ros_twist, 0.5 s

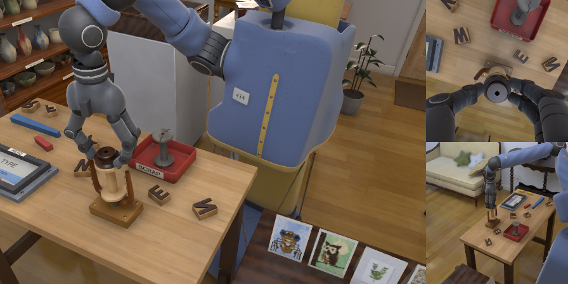R 699 -93 184, 0 0 -100, -40 92 0, 43, tips 0 -35 176, 15 31 178, -15 31 177. Base. Camera 1063 384 646, -69 -41 -60, -54 84 4

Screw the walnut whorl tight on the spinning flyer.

twist: {linear: {x: 0.001, y: -0.001, z: -0.001}, angular: {x: 0.00, y: 0.00, z: -1.78}}
gripper: {position: 0.029}
thumb: {thumb_x: 0.000, thumb_y: 0.000, thumb_z: 0.000}
index: {index_x: 0.000, index_y: 0.000, index_z: 0.000}
middle: {middle_x: 0.000, middle_y: 0.000, middle_z: 0.000}
cmd_vel: {linear: {x: 0.000, y: 0.000}, angular: {z: 0.000}}
